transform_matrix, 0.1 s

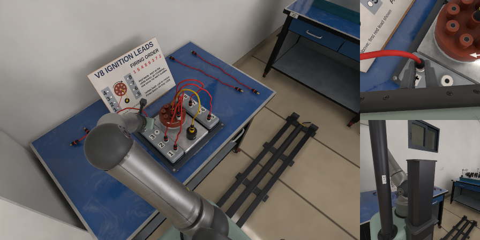R 554 -162 906, 33 -48 -81, -82 -57 0, 15. Base. Camera 25 131 1768, 41 -39 -82, -70 -72 0
matrix: 0.459 -0.824 0.332 0.554 -0.671 -0.567 -0.477 -0.162 0.582 -0.004 -0.814 0.906; gripper: 0.015
base: 0.000 0.000 0.000

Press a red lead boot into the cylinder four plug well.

matrix: 0.459 -0.823 0.334 0.554 -0.671 -0.568 -0.477 -0.161 0.582 -0.005 -0.813 0.896; gripper: 0.000
